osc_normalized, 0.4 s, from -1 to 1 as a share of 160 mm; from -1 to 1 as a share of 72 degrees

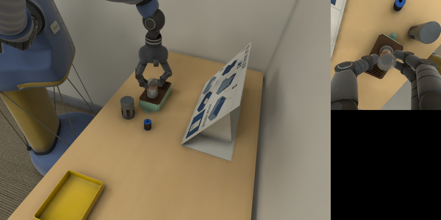R 587 -363 118, 0 0 -100, -100 1 0, 36, tips 0 -29 176, 15 29 177, -15 29 177. Base. Camera 524 -1115 686, 12 71 -69, 99 -12 5

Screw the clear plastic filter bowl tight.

[0.000, 0.000, -0.002, 0.001, -0.002, -0.565, 0.72, 0.000, 0.000, 0.000, 0.000, 0.000, 0.000, 0.000, -0.009, 0.001, 0.000, 0.000, 0.000]
